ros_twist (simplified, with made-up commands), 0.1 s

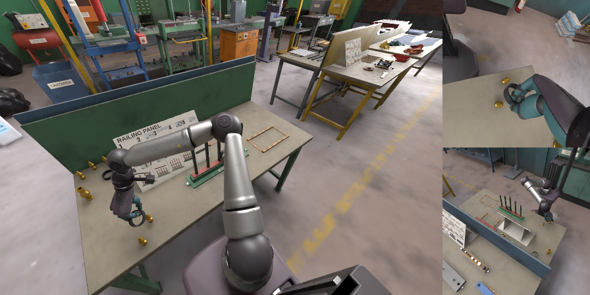R 410 250 134, 18 -15 -97, -69 69 -23, 1, tips 15 39 124, 25 53 126, 7 55 125, -10 43 56, -22 42 50. Base. Head -31 45. Camera 12 112 753, 61 -37 -71, -52 -86 0

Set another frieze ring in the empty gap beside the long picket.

twist: {linear: {x: -0.003, y: -0.235, z: 0.026}, angular: {x: -0.29, y: -0.32, z: 0.52}}
gripper: {position: 0.000}
thumb: {thumb_x: 0.000, thumb_y: 0.000, thumb_z: 0.000}
index: {index_x: 0.000, index_y: 0.000, index_z: 0.000}
middle: {middle_x: 0.000, middle_y: 0.000, middle_z: 0.000}
ring: {ring_x: 0.000, ring_y: 0.000, ring_z: 0.000}
little: {little_x: 0.000, little_y: 0.000, little_z: 0.000}
cmd_vel: {linear: {x: 0.000, y: 0.000}, angular: {z: 0.00}}
head: {pan: 0.00, tilt: 0.00}
